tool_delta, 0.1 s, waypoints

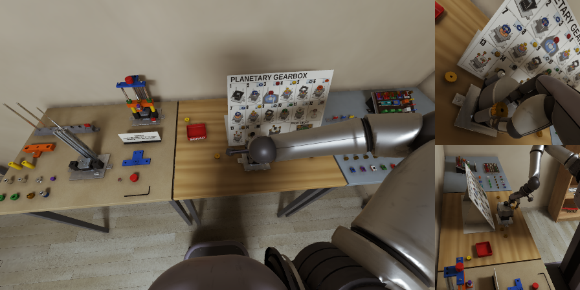R 131 544 326, 0 100 0, 30 0 96, 12, tips 14 22 104, 13 55 105, 6 38 53, -8 36 47. Base. Camera 669, 0 83 55, 100 0 0

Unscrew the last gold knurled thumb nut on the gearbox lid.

R500500500499501479488t500509498i502490497m500500500r500499501 B500500500
